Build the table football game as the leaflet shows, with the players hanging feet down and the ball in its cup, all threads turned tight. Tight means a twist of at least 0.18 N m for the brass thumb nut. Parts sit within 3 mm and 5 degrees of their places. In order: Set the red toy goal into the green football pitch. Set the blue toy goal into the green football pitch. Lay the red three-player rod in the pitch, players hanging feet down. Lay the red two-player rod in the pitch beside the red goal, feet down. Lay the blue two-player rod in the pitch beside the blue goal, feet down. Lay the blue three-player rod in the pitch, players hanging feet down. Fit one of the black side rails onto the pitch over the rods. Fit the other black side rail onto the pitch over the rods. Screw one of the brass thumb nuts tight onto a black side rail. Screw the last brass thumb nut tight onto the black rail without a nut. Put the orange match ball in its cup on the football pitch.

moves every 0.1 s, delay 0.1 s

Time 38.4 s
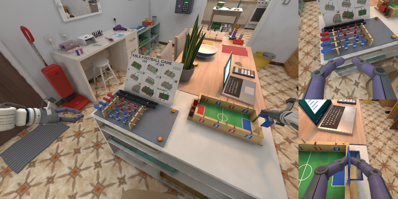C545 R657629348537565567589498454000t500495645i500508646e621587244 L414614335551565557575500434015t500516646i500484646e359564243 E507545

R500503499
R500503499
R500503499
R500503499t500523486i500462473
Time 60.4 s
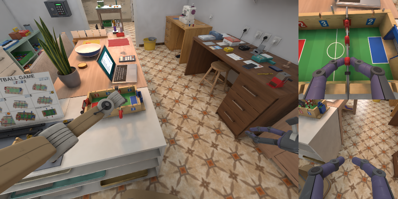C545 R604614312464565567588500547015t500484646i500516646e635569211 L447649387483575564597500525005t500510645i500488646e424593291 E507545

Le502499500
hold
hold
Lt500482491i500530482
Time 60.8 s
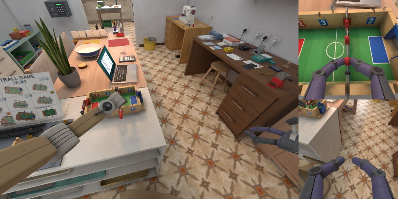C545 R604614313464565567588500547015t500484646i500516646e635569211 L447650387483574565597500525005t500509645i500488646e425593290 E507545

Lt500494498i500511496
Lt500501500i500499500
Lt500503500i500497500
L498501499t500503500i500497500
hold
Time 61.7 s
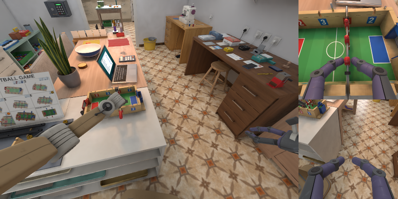C545 R604614313464565567588500547015t500484646i500516646e635569211 L447650387483574565597500525014t500514646i500484646e425593290 E507545

L499481499
L499472499t500501500
L499467499
L499470499
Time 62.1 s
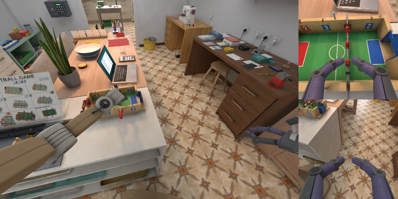C545 R604614312464565567588500547015t500484646i500516646e635569211 L447642387483574565597500525016t500517646i500484646e423593290 E507545

L499477499
L499486500
hold
L499498499i500499500
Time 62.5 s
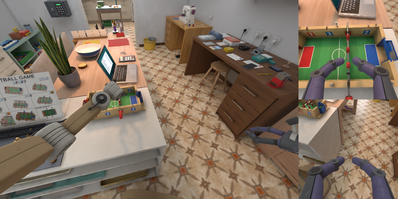C545 R604614313464565567588500547015t500484646i500516646e635569211 L447634387483574565597500525016t500517646i500484646e422593291 E507545

hold
hold
B499505501
B497513503
B494523506
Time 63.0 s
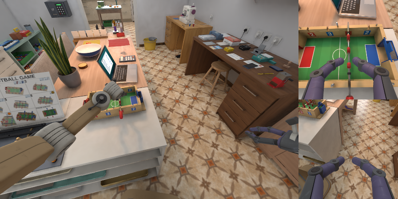C545 R603614312464565567588501547015t500484646i500516646e634569211 L446634387482574565597501525017t500517646i500483646e421593291 E507545

B492532508
B490541510
B488548511
B486554513
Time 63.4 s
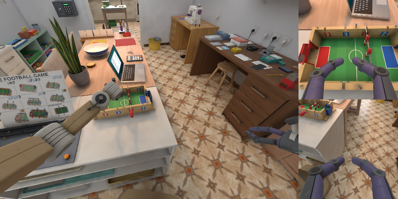C545 R603614312464565567588500547015t500484646i500516646e637569211 L446634387483574565597500526017t500517646i500483646e423593291 E507545

B484561515
B484563516
B483567517
B482569517
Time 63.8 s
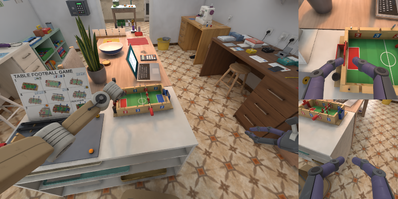C545 R603614312464565567588500547015t500484646i500516646e638569210 L447634387483574565597500525017t500517646i500483646e425593291 E507545

B482569517
B483567517
B484565516
B485560515
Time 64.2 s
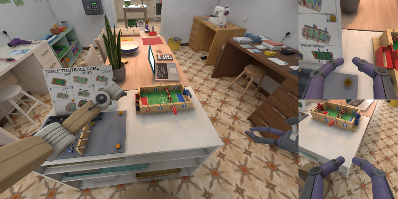C545 R604614312464565567588500547015t500484646i500516646e638569210 L447634387483574565597500525017t500517646i500483646e426593292 E507545

B486555514
B488548512
B490541510
B492533508
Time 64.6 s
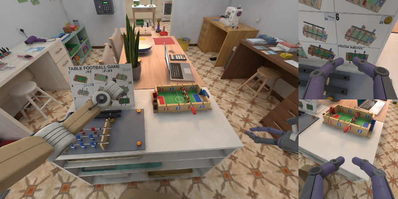C545 R604614313464565567588500547015t500484646i500516646e637569211 L447634387483574565597500525017t500517646i500483646e425593291 E507545

B494523505
B496513503
hold
hold
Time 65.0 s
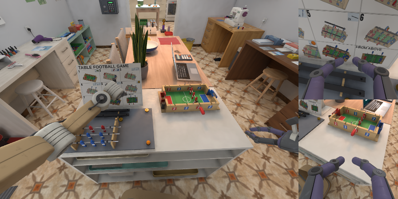C545 R604614313464565567588500547015t500484646i500516646e636569211 L447634387483574565597500525017t500517646i500483646e423593291 E507545

hold
hold
hold
L495499495500504500500
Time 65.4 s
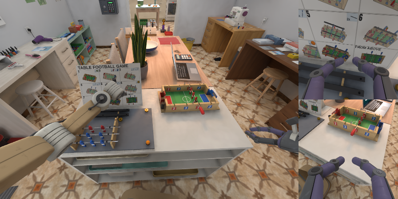C545 R604614313464565567588500547015t500484646i500516646e634569211 L447634387483574565597501525017t500517646i500483646e421593291 E507545

L493500491501508500500
L490501487501512500500
L487501484501515500500
L484501482501518500500
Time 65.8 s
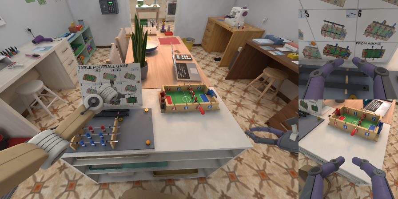C545 R604614312464565567588500547015t500484646i500516646e634569211 L444634383491574567599501512017t500517646i500483646e417596286 E507545

L484501482502519499500
L484501482502519499500e485510479
L484501481501519500500
L483501481501520500500
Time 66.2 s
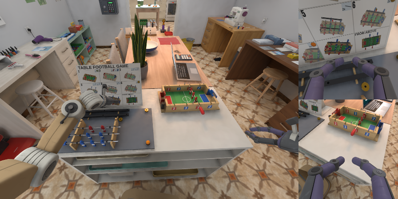C545 R604614313464565567588500547015t500484646i500516646e635569211 L439635376510572569599500485017t500517646i500483646e410603276 E507545

L484501481501520499500
L484501482501519499500
L484502481501519499500
L484501482501519498500
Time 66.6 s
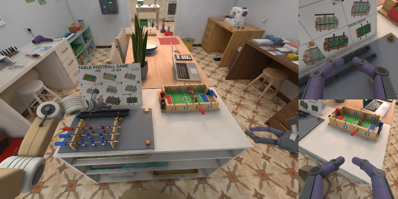C545 R604614313464565567588500547015t500484646i500516646e635569211 L433636368529571565591501458017t500517646i500483646e403603271 E507545

L484501481501520498500
L485501482500520499500
L485501482500520499500e474480505
L485501483501520499500e471475505
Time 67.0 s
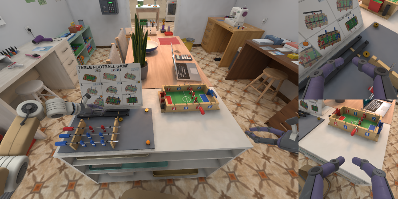C545 R604614313464565567588500547015t500484646i500516646e635569211 L427637360548569554575500434017t500517646i500483646e393599270 E507545

L485501483501519499500e473473507
L485501482500519498500e477472511
L485501482500519498500e482471515
L485500482501519498500e487470519
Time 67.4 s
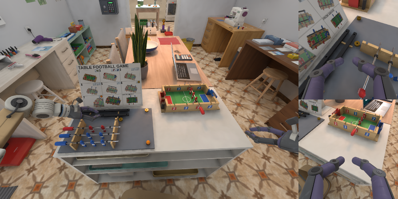C545 R604614313464565567588500547015t500484646i500516646e635569211 L422638353562567540554500416017t500517646i500483646e382588272 E507545

L486500483501519498500e495468524
L488500484500517499500e503471528
L490500486500515499500e510473531
L493501486499513499500e518474534
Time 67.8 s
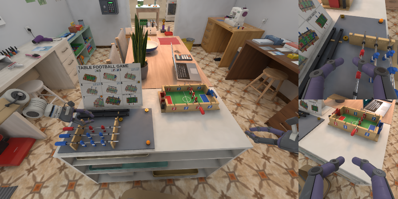C545 R604614313464565567588500547015t500484646i500516646e635569211 L416639346572565523530500405017t500517646i500483646e379576280 E507545

L495502487499511499500e523478533
L492499492501509500500e520483525
L490498494501509501500
L492500491500509501500
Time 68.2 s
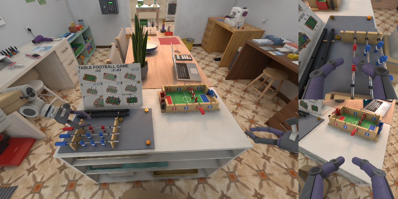C545 R604614313464565567588500547015t500484646i500516646e635569211 L413639342576564512516501401017t500517646i500483646e386567292 E507545

L495505488499508500500
L496505490499506499500
hold
hold
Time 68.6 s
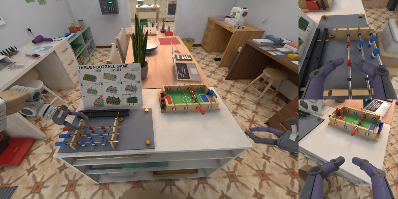C545 R604614313464565567588500547015t500484646i500516646e635569211 L411640339577564504505500400017t500517646i500483646e387565294 E507545

hold
L501505497
L501511497500500501500
L501515498
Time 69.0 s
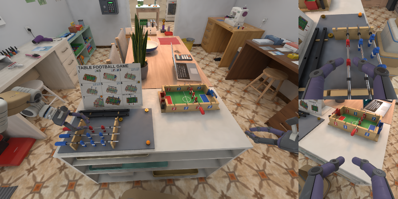C545 R604614313464565567588500547015t500484646i500516646e635569211 L411642338577564504505500400017t500517646i500483646e387565294 E507545

L501515499
L500515498
L500512499
L500507499
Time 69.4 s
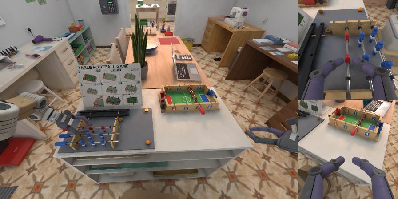C545 R604614313464565567588500547015t500484646i500516646e635569211 L411649338576564503505499400017t500517646i500483646e391570294 E507545

hold
hold
Lt500496500i500504500
hold
Lt500496500
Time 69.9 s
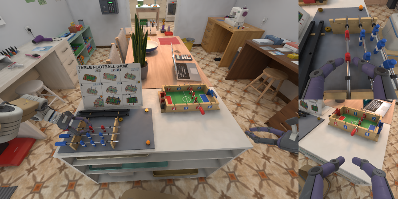C545 R604614313464565567588500547015t500484646i500516646e635569211 L411650338576565504505500400016t500516646i500483646e392572294 E507545

Lt500496500i500504500
Lt500496500i500504500
Lt500496498i500507497
Lt500486493i500521489
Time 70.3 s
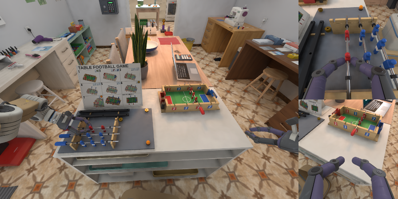C545 R604614313464565567588500547015t500484646i500516646e635569211 L411650338576565504505500400009t500512646i500486647e392572294 E507545

L500499498t500477487i500534479
Lt500475485i500536477
hold
Lt500476486
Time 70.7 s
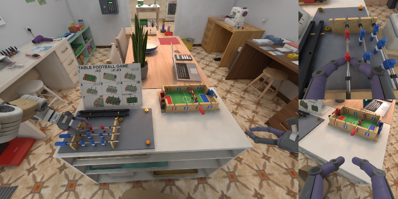C545 R604614313464565567588500547015t500484646i500516646e635569211 L411651338576565504505500400005t500511645i500489645e392572294 E507545

hold
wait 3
L500497499
hold
L500498498
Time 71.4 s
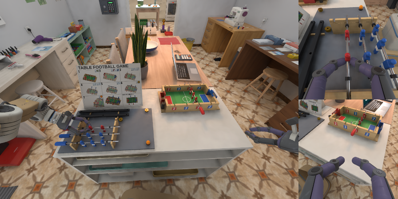C545 R604614313464565567588500547015t500484646i500516646e635569211 L411650338576565504505500400005t500510645i500488645e392572294 E507545

hold
hold
L500491498
L500482499
L500473499
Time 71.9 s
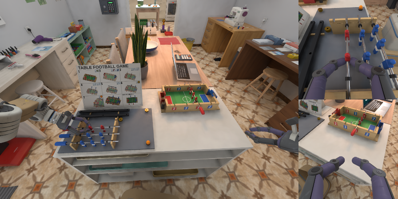C545 R604614313464565567588500547015t500484646i500516646e635569211 L411649338576565504505500400005t500510645i500488645e391571294 E507545

L500467498
L500463498
L501463498e481479492
L501469498e481482490
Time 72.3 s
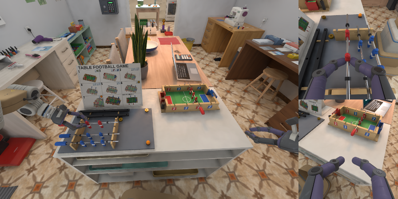C545 R604614313464565567588500547015t500484646i500516646e635569211 L411637338576565504505500400005t500510645i500488645e385563293 E507545

L501477497e485487491
L501487498e493492496
Le499497500
hold
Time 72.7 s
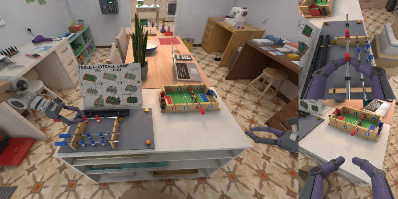C545 R604614313464565567588500547015t500484646i500516646e635569211 L411628338576565504505500400005t500510645i500488645e378557289 E507545

hold
hold
hold
B500498500
B502490500
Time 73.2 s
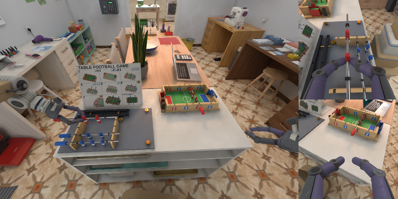C545 R604614313464565567588500547015t500484646i500516646e635569211 L411628338576565504505500400005t500510645i500488645e378556289 E507545

L501498498 B504479500
B506468500
B509457500
B510449500
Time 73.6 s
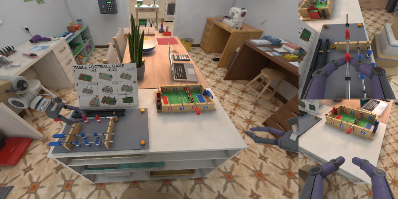C545 R605613313464565567588500547015t500484646i500516646e634569211 L412628339576564504505500400005t500510645i500488645e377556289 E507545

B511443500
B512438500
B513435500
B513434500
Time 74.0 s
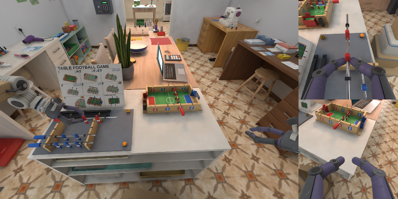C545 R604614313464565567588500547015t500484646i500516646e632569211 L411628338576564504505500400005t500510645i500488645e375556289 E507545

B513434500
B512439499
B512443499
B510449500
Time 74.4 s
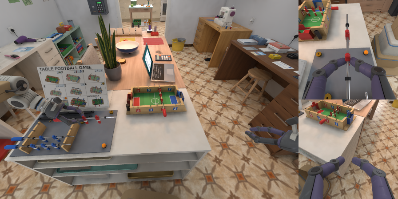C545 R604614313464565567588500547015t500484646i500516646e631569211 L411627338576565504505500400005t500510645i500488645e374556288 E507545

B508458500
B506468500
B504480500
B502491500
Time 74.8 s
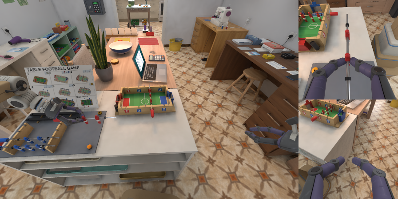C545 R603614312464565567588501547015t500484646i500516646e633569211 L410627338576565504505500400005t500510645i500488645e376556289 E507545

hold
hold
hold
hold
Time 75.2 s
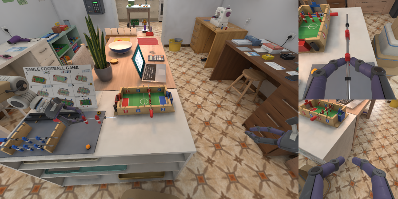C545 R604613313464565567588500547015t500484646i500516646e635569211 L411628338576564504505500400005t500510645i500488645e378556289 E507545

hold
hold
hold
L505500501500497500500
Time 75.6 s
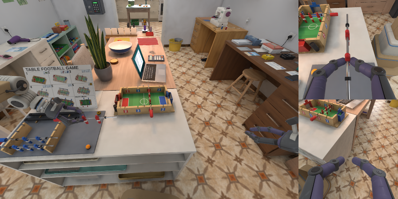C545 R604614313464565567588500547015t500484646i500516646e635569211 L411628338576565504505500400005t500510645i500488645e378556289 E507545

L509500506500492500500
L512499511500488500500
L515498515500484500500
L518498518501481500500
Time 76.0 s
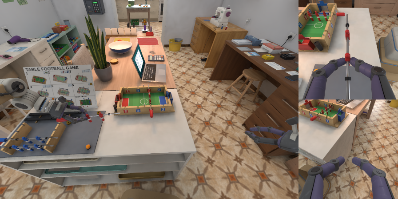C545 R604614313464565567588500547015t500484646i500516646e635569211 L415628342575565513518499402005t500510645i500488645e375560284 E507545

L519498519501480500500
L520499520501480500500
L520499520501480500500e497509490
L521499519501480499500
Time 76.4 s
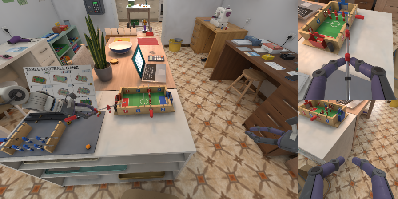C545 R604614313464565567588500547015t500484646i500516646e635569211 L423628351568565533544500410005t500510645i500488645e370566275 E507545

L521499519500480499500
L521500519500480499500
L521499519501480500500
L522499518501481500500
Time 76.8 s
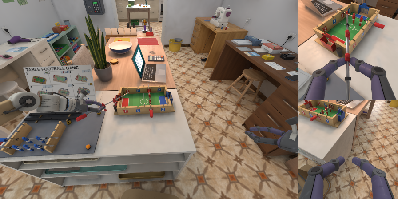C545 R604614313464565567588500547015t500484646i500516646e635569211 L431629361556565551568499427005t500510645i500488645e371571274 E507545

L522499519500481500500
L522500520500480500500
L521500520501480500500
L521500520501480500500e530522515
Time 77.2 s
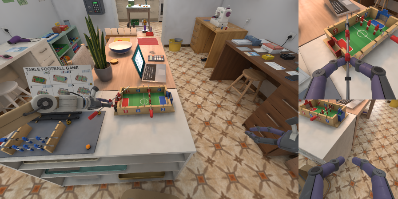C545 R604614313464565567588500547015t500484646i500516646e635569211 L440629370540565565586499449005t500510645i500488645e378578278 E507545

L521500519500481501500e537525514
L521499519500481501500e543527512
L521500520501481500500e547524511
L521502520500481500500e549520511
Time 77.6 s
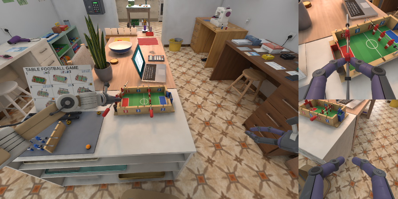C545 R604614313464565567588500547015t500484646i500516646e635569211 L448629379520565574597499475005t500510645i500488645e392587283 E507545

L521504519500481500500e550513513
L519509517500482501500e546506513
L516514514501485501500e541501512
L510520509501491501500
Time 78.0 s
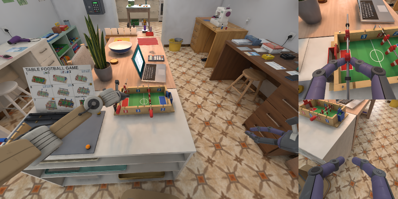C545 R604614313464565567588500547015t500484646i500516646e635569211 L455633387500565576600499501005t500510645i500488645e411593288 E507545

L504523504501496501500
L500523501
L499521499
L499513499
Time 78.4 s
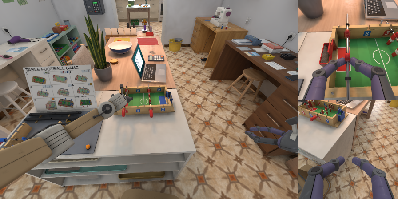C545 R604614312464565567588500547015t500484646i500516646e635569211 L457643389494565576600500508005t500510645i500488645e421594290 E507545

hold
hold
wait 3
L498499499
hold
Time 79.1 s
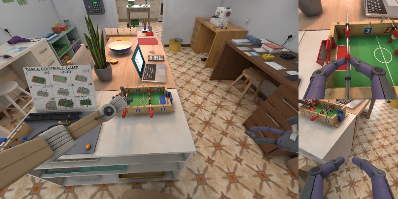C545 R604614312464565567588500547015t500484646i500516646e635569211 L457645389495565576600500507005t500510645i500488645e422594289 E507545

hold
hold
L499499500500499500500
L499500501500498500500
L499502501500498500500
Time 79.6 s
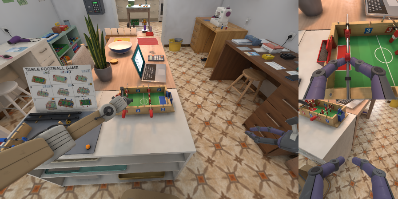C545 R604614312464565567588500547015t500484646i500516646e635569211 L457645389494565576600500508005t500510645i500488645e422594289 E507545

L499503500
L499504499
L499505499
L499507499
